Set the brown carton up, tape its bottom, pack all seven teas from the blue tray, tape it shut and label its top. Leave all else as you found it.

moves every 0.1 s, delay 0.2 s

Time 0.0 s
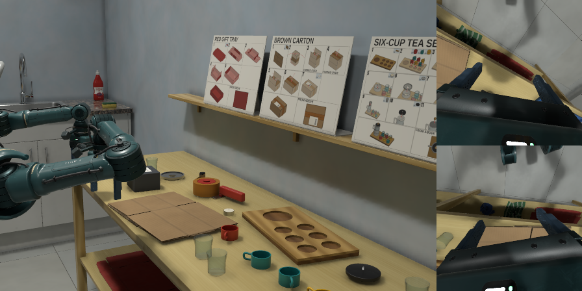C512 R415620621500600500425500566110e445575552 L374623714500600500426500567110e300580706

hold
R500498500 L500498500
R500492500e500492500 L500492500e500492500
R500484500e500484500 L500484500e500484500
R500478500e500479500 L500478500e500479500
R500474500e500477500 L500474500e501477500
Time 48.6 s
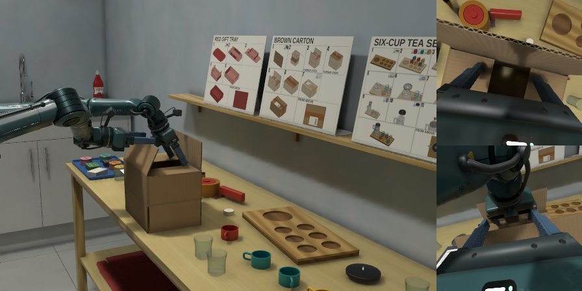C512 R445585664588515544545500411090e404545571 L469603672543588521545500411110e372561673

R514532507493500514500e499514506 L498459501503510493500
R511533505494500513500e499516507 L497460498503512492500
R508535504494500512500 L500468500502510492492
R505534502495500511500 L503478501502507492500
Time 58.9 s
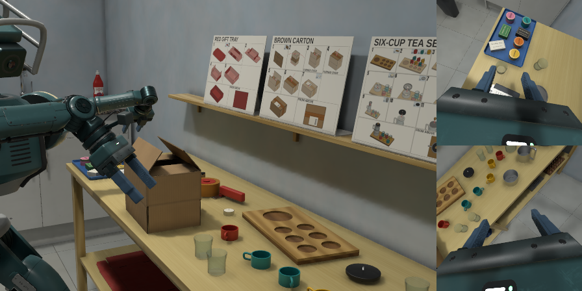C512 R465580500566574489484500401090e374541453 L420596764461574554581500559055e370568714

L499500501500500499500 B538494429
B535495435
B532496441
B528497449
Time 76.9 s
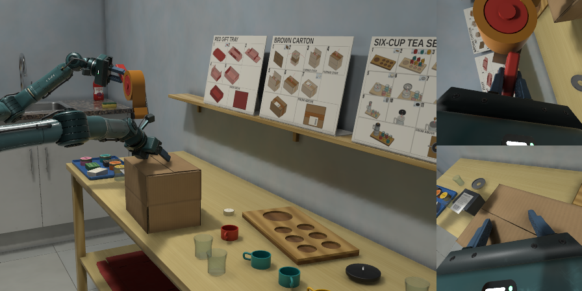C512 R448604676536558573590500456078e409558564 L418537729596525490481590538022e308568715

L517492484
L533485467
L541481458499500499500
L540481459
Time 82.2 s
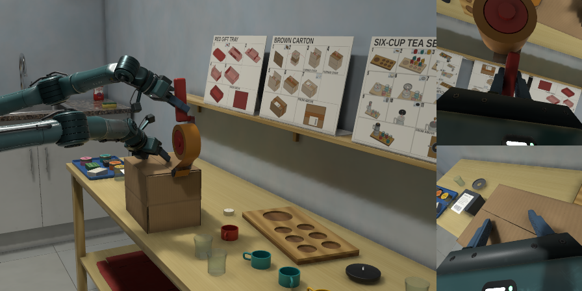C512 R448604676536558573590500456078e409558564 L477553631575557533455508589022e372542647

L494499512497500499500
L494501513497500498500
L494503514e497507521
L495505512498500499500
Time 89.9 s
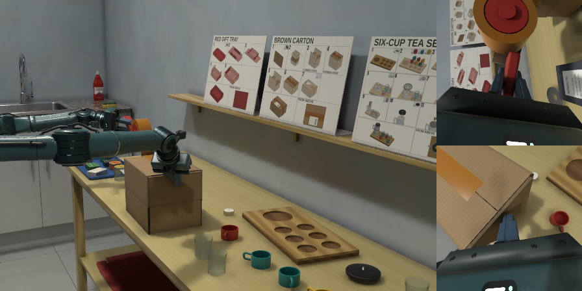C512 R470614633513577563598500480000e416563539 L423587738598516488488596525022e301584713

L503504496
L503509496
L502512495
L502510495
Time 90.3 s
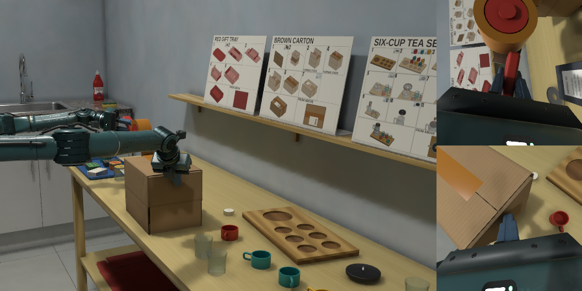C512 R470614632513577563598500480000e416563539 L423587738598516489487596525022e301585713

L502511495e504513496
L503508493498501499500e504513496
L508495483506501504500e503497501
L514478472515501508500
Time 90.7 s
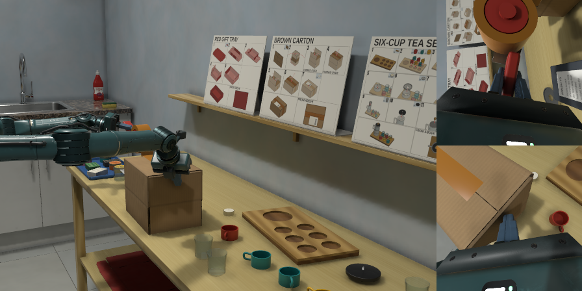C512 R470614632513577563598500480000e416563539 L423593738598516489487596525022e301588712

L517469467519501509500
L516468466519501510500
R497500503 L516467467519501510500
L516466468519501509500
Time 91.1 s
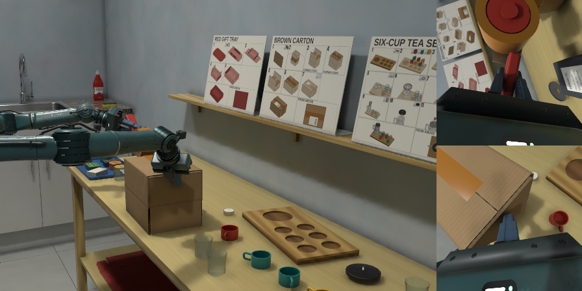C512 R470614632513577563598499480000e416563539 L428585728595532495474582550023e304577714

L515466470519500509500
L515469470519500509500
L510480480511500505500
L504492492
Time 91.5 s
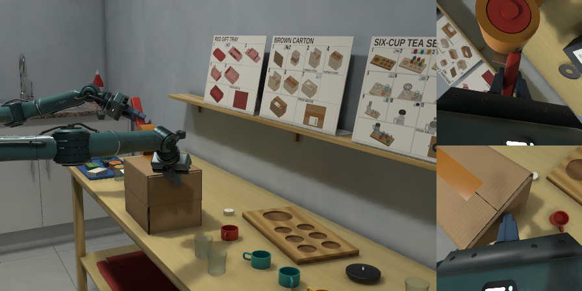C512 R470614633513577563598499480000e416563539 L433574718588546507463560572022e313572714

hold
L501499499
hold
hold
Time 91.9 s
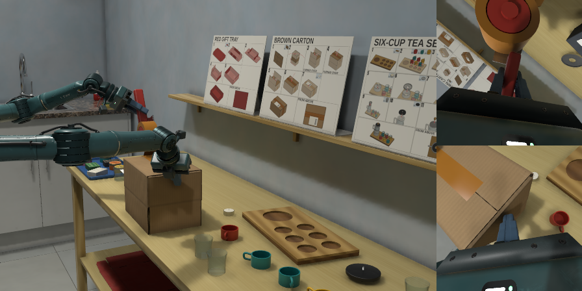C512 R470614633513577563598500480000e416563539 L435569713586550512461549578022e318569713

L503498495500500500500
L505497491502500501500
L506496489503500501500
L506497488503501500500
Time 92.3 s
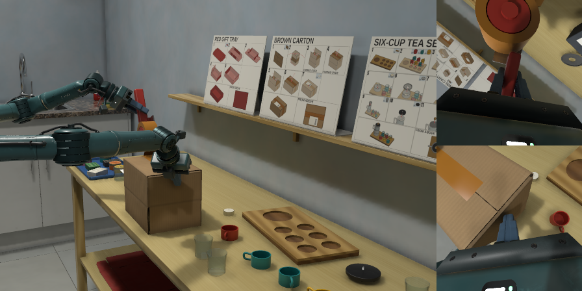C512 R470614633513577563598500480000e416563539 L436568712585551513460547578022e319569713

L506498488502501500500
L506498487502500501500
L507499487502500501500
L507499487501500500500
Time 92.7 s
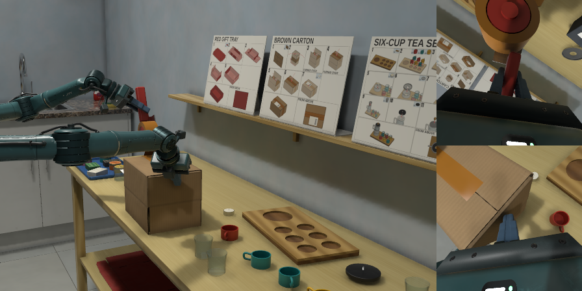C512 R470614633513577563598500480000e416563539 L437567709583553517459539582022e323567712

L506501490
L504502493
hold
hold
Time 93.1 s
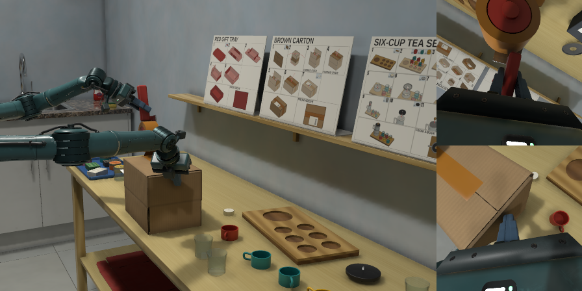C512 R470614632513577563598499480000e416563539 L439565706582554521457533584023e326565710

L505502491495500498500
L506501488494500498500
L506502489
hold
hold
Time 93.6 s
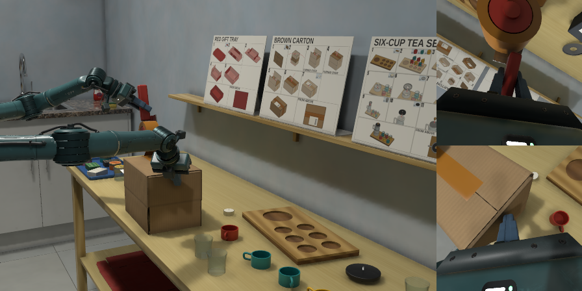C512 R470614632513577563598499480000e416563539 L440565705582553521457534583023e327565710

L501506499493502498500
L498508504492502497500
L496509508492502497500
L496509509493501498500
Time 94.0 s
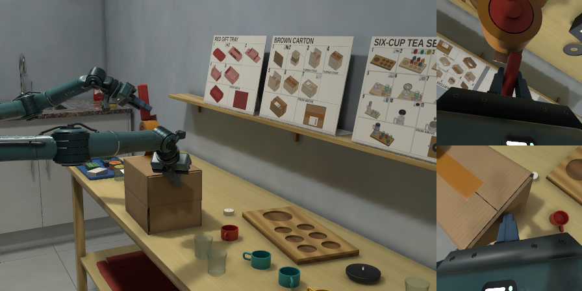C512 R470614632513577563598499480000e416563538 L439565706583553519458537583023e325566711

L495508510493501498500
L494507510494501498500
L494508511495500498500
L494509512495500498500
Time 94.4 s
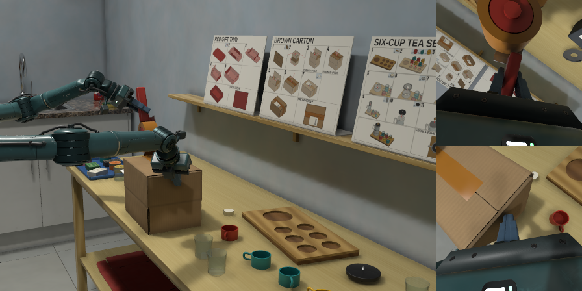C512 R470614632513577563598500480000e416563538 L437568710585551514460544580023e320568712

L494510512495500498500
L494510512496500498500
L494510512496500498500
L494509511496500498500
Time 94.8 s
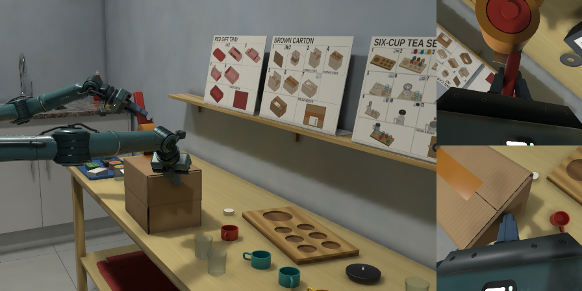C512 R470614633513577563598500480000e416563539 L435572715586550512461549578023e317570713

L496504507497500498500
hold
hold
hold
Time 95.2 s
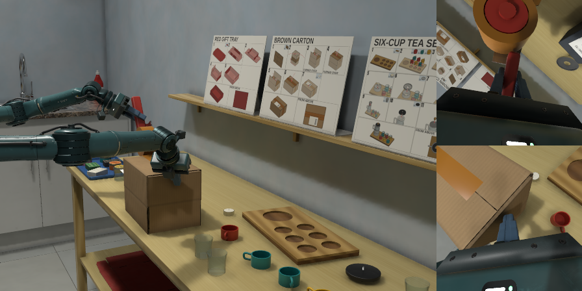C512 R469614633513577563598500480000e416564539 L432576720587549509462553576022e313572714

hold
R501500498500499500500 L496494500495499497500
R501500497500498500500 L494489500491498495500
L495487498489498494500
R500499499 L500488494491499495500
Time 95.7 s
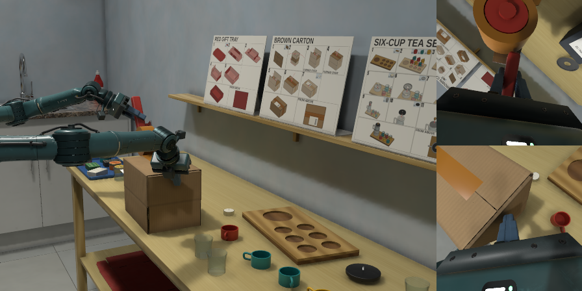C512 R470614633512577563598500481000e416564539 L432574720588547508463557573022e311572714

L507487485501500501500
L513483474511500505500
L517481468515500507500
L516483468514500507500
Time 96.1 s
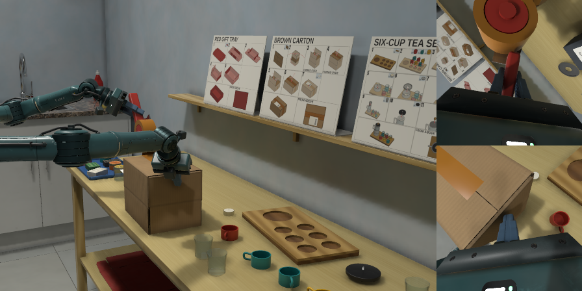C512 R470614632512577563598500482000e416564538 L432570718588546507463561570022e312571714

L510488479507500503500
L504494491
L501498498497500498500
L501498498
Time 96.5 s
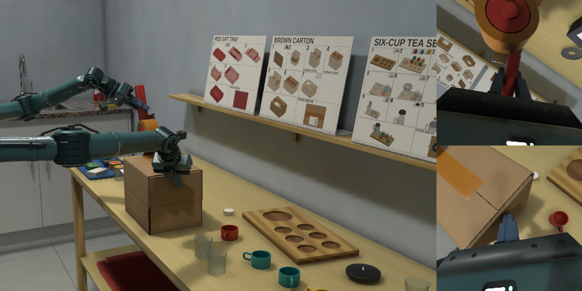C512 R470614632512577563598500482000e416564538 L437564706583553519457539581022e324566711

hold
R499500501 L500497499
R501500496 L495496508495500497500
R504499490500499500510 L490493520493500496500
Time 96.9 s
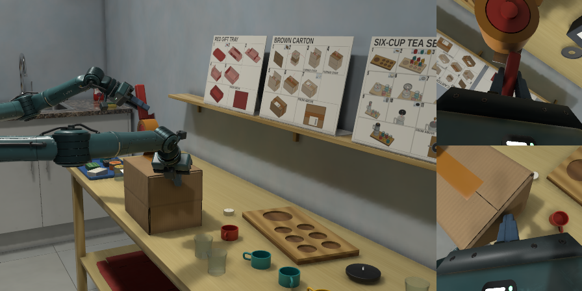C512 R470614632512577563598500482000e416564538 L437564707583553519457538582022e325566711

R502495485501500500507 L485491527493500496500
R496490484501501500519 L484487528492500496500
R483477483502503500500 L485478528490500494500
R469466482503505499531e495469455 L485468529487499492500
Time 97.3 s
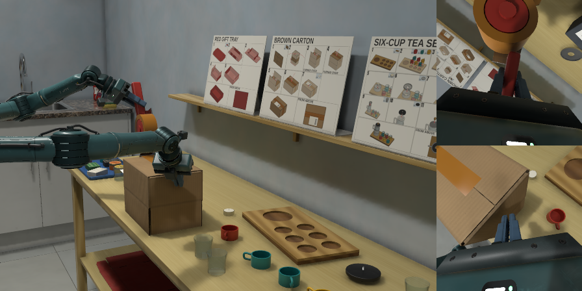C512 R471612627512576564598500482004e417564535 L433562715585551514459548578022e319566713

R462462484504506499500e492465458 L483464526486499492500
R463466490504505500524 L482466521486500492500
R467474505504505500500 L484472513487500493500
R471483520503505499514 L486477506488499494500
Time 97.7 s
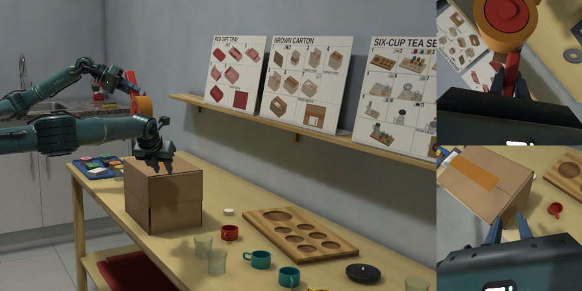C512 R458598620518573566597500475035e415553518 L426549727590544505465565567022e313565714

R474492537503505499500 L487482499490499494500
R478498548504506499508 L487485495491500495500
R479501554505506498500 L486486492491501495500
R479502555505506498508 L486485490490501495500
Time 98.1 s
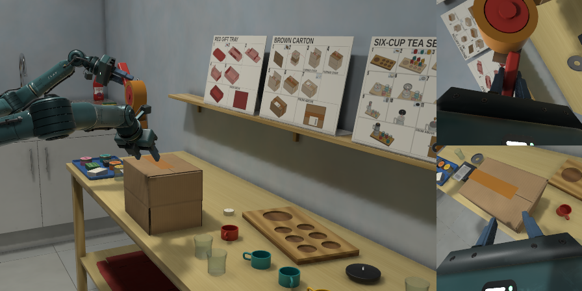C512 R446592631524569568595500467058e413544519 L419540729593536499471578556022e309564715

R479502554504505498500 L486486488490500495500
R479502554504505498508e492497552 L486486488491500495500
R479502554505506498500e489500552 L486487488491500496500
R481501550504506499500 L486487489491500496500
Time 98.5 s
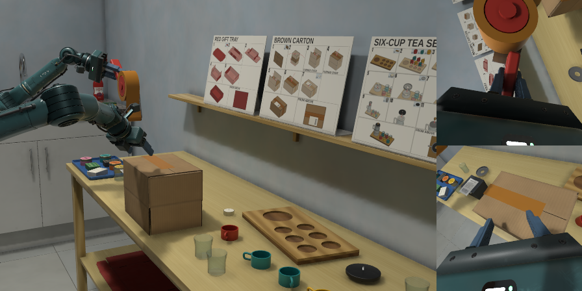C512 R437594654531564570592499460074e412540540 L413534724595529494477586546022e304564715

R488501531503504499500 L491491492
L497496497498500498500
hold
hold
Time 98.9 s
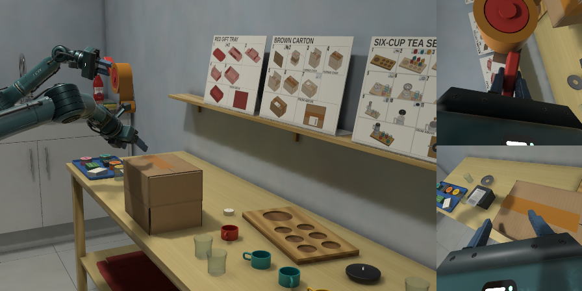C512 R430594672537560571589500454078e407541559 L408530721596525491480590538022e298564716

hold
L500499500498501499500
B505499500
B517496502
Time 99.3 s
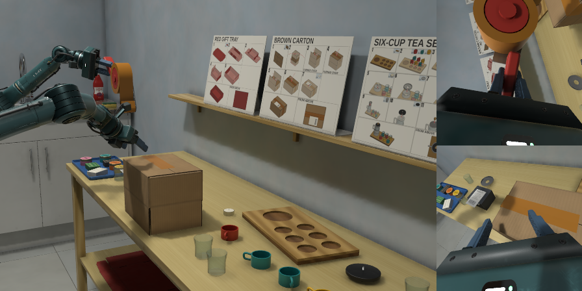C512 R430594671537560571589500454078e408541559 L409530721597524491481590538022e298564716

B531492505
B540489506
B539489505
B528492504
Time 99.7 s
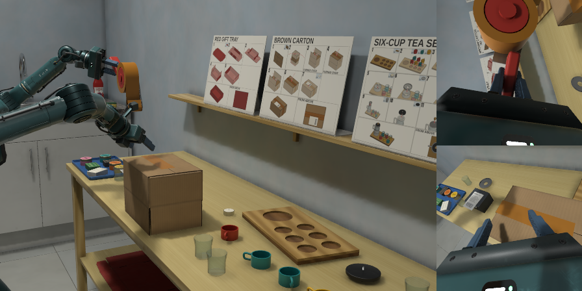C512 R438594673536560571589500455078e414541560 L416530723597524491481591537022e304564716

hold
R497498500
hold
hold
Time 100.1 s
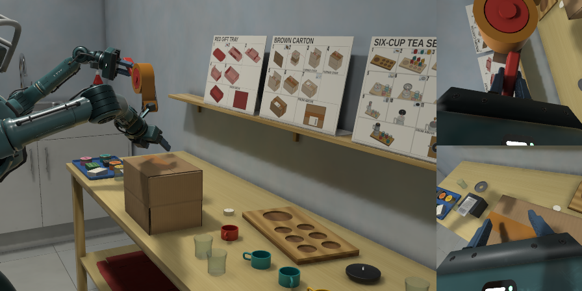C512 R448595676535560572590500456078e428541563 L426531725597524492480591537022e315564717

hold
hold
hold
R501510497500499500500
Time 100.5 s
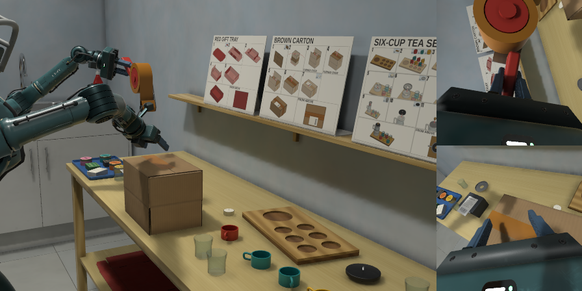C512 R447594675536560572590500456078e427541563 L425530725597524492480591537022e314564717

R503519495
R503522495501499500500
R502518497
R500517498500499500500
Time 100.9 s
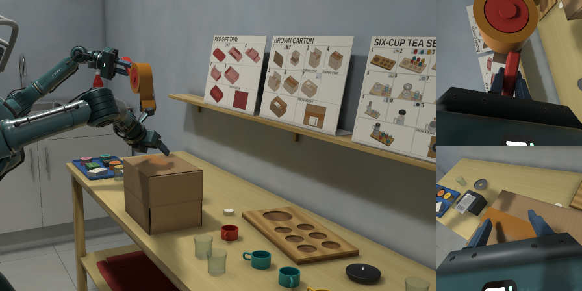C512 R448600674535560573590500457078e428545562 L425530724597524492480591537022e314564717

R500514499
R500509499
hold
hold
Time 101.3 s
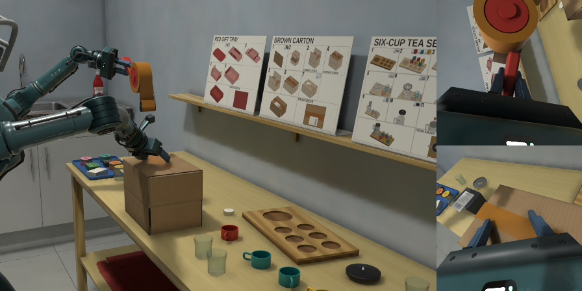C512 R448604674534558574591500458078e430548561 L425530724597524492481591537022e314564717

hold
hold
Re503513500
R499510499e506525496
R500510499e506530495
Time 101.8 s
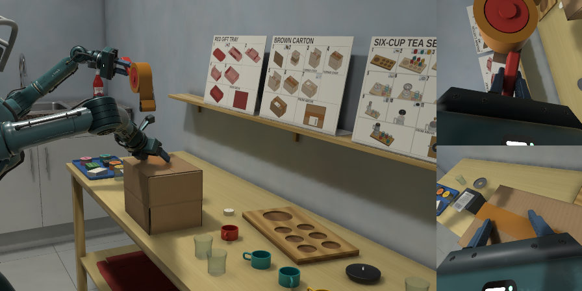C512 R448604674534558574591500458078e430549561 L425530724597524492481591537022e314564717

Re505533495
R500511499e504534497
Re501533497
Re499534501
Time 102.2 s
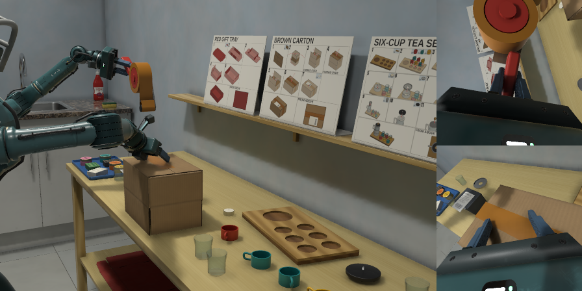C512 R448604674534558574591500458078e432560558 L425530724597524492481591537022e314564717

L501499501
hold
hold
hold
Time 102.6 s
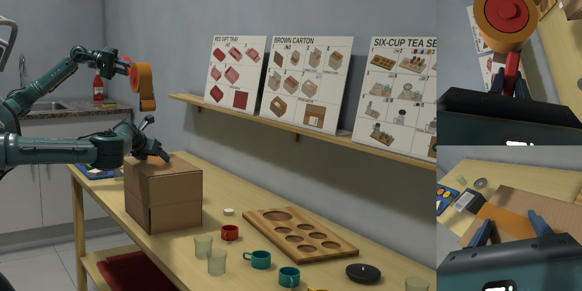C512 R448603674535557574591500458078e432571557 L425530724597524492481591537022e314564717

L516495481
L531491462499499499500
L539489452
L537488453499499500500
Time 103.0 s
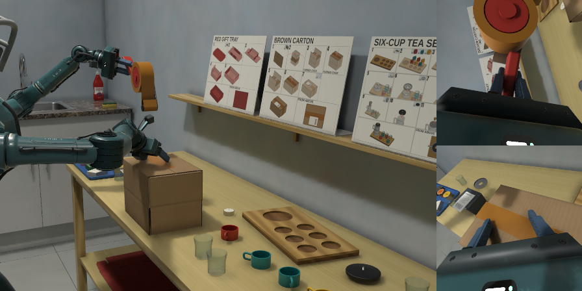C512 R448603674535557574591500458078e432571557 L429529719597524492481591537022e316564717

L535489455
L534491454501500500500
L532495452504500502500
L530498450507500504500
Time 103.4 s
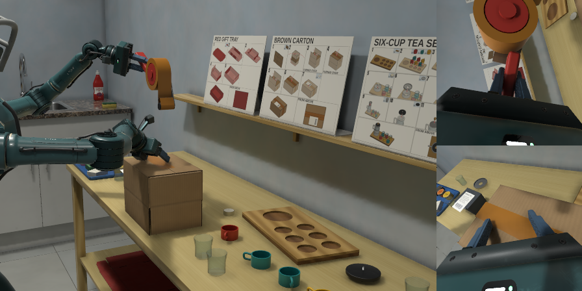C512 R448603674535557574591500458078e432571557 L444524699597525494479590537022e334561715

L527502449510501505500
L525505450512501506500
L524506449514501507500
L524506448514500507500
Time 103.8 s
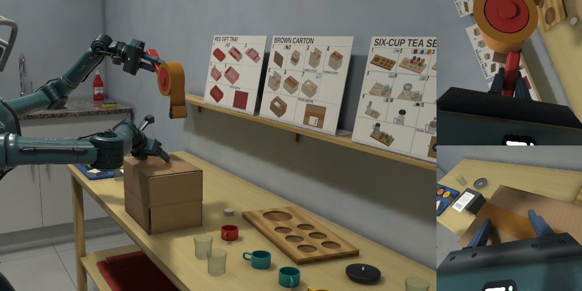C512 R448603674535557574591500458078e432571557 L457525677595533498472582549022e351555708

L523506449514500507500
L523505450513501508500
L523506450514501508500
L523508451514500507500
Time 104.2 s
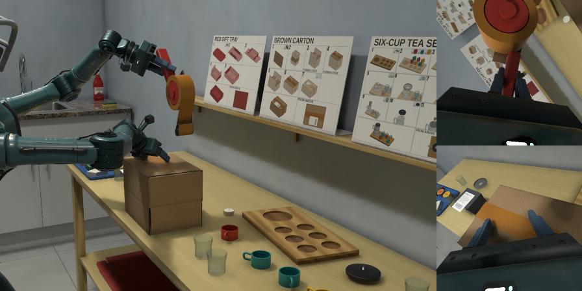C512 R448603674535557574591500458078e432571557 L467528655590543507463565567022e367545695

L522515454515500508500
L520523458516501509500
L518533465517501509500
L517540469518500510500
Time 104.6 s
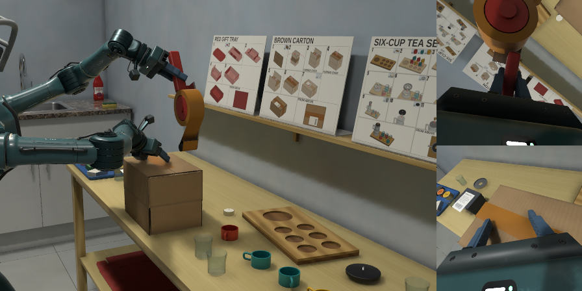C512 R448603674535557574591500458078e432571557 L477533634583552519456542579022e380537674

L516544471518500510500
L515544472518501510500
L512541478516501509500
L509534485513500508500
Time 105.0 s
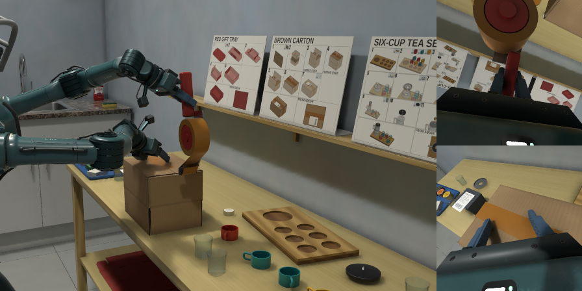C512 R448603674535557574591500458078e432571557 L484551620575557534452511587022e388538653

L506530491510500506500
L503526495508500505500
L501515499505500503500
hold
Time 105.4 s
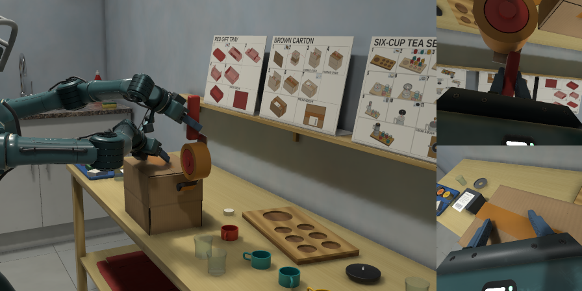C512 R448603674535557574591500458078e432571557 L487566614569557545452489587022e391544636

hold
hold
L501500500
L500501502502500501500
L498504506506500503500
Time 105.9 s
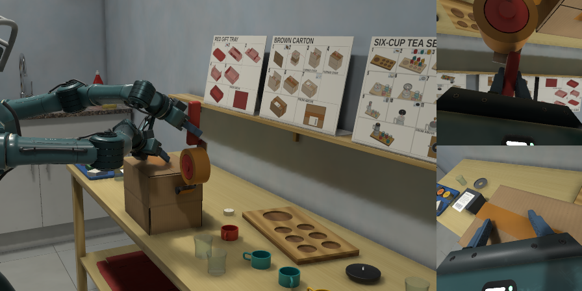C512 R448603674535557574591500458078e432571557 L487568613568557547452486587022e392546634

L497504507506500504500
L499502504503500502500
L500500503
hold
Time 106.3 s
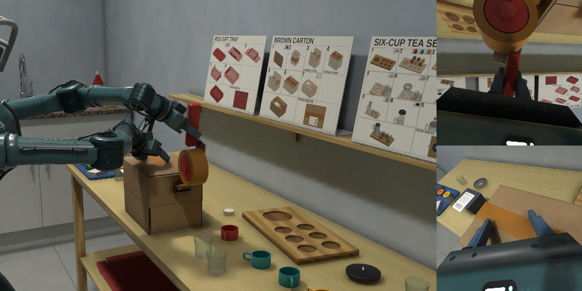C512 R448603674535557574591500458078e432571557 L487570615566556550453479586022e392547634

hold
L499500504
L498499506
L497494507501500500500
L497488508500499500500
L497484509500499500500
